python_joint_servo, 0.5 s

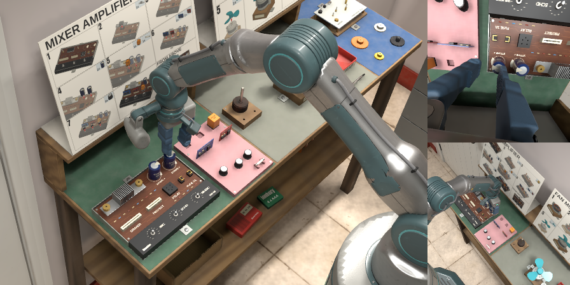R joints -4 52 85 0 44 18, 660 42 66, -1 0 -100, 25 97 0, 35. Torso joints 249. Base. Camera -42 876 1429, 36 -52 -77, -76 -64 8
arm.servo_j([-0.064, 0.900, 1.484, 0.004, 0.760, 0.311])
arm.gripper.move(0.035)
torso.move(0.249)
base.move(0.000, 0.000, 0.000)

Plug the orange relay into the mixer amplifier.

arm.servo_j([0.134, 0.894, 1.460, 0.003, 0.790, 0.016])
